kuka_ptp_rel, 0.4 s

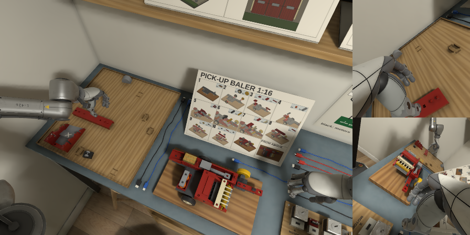R joints 58 57 -42 91 111 -86 -61, 632 -249 149, 0 1 -100, -23 97 1, 40, tips 14 23 134, 25 79 135, 6 79 135, -11 79 131. L joints 60 108 -98 119 51 -29 67, 487 578 79, -11 -4 -99, -97 -23 12, 50, tips 13 -18 134, 26 -84 135, 7 -84 135, -11 -44 72. Torso joints 736. Base. Camera 274 -42 852, 42 35 -84, 61 -79 -2

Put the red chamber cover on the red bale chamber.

R: PTP_REL {A1 -0.01, A2 0.02, A3 0.01, A4 0.05, A5 0.01, A6 0.01, A7 0.02}
R: GRIP(39.7)
L: PTP_REL {A1 -0.97, A2 0.40, A3 -0.47, A4 -1.35, A5 0.86, A6 1.90, A7 -1.54}
L: GRIP(49.4)
